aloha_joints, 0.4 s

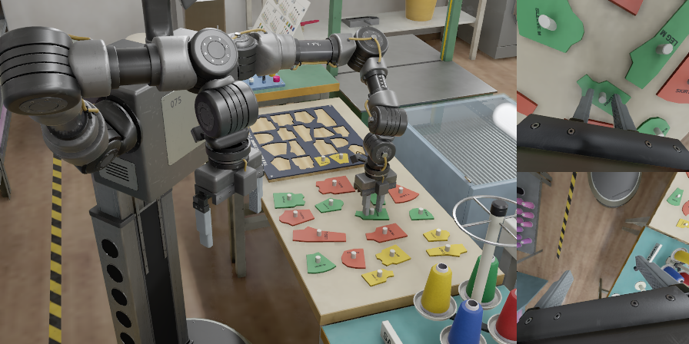R joints 148 37 -125 115 -76 42 167, 439 -295 435, 0 0 -100, 13 99 0, 110. L joints 85 56 -119 107 -59 -12 103, 427 405 21, 0 0 -100, 58 82 0, 32. Torso joints 778. Base. Camera 911 -931 1033, -46 71 -54, 84 54 -1
[1.489, 0.977, -2.075, 1.866, -1.034, -0.204, 1.800, 0.29, 2.579, 0.641, -2.177, 2.006, -1.322, 0.727, 2.913, 1.00, 0.778, 0.000, 0.000, 0.000]

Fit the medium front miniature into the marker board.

[1.479, 0.974, -2.075, 1.859, -1.026, -0.207, 1.795, 0.00, 2.579, 0.641, -2.177, 2.006, -1.322, 0.727, 2.913, 1.00, 0.778, 0.000, 0.000, 0.000]
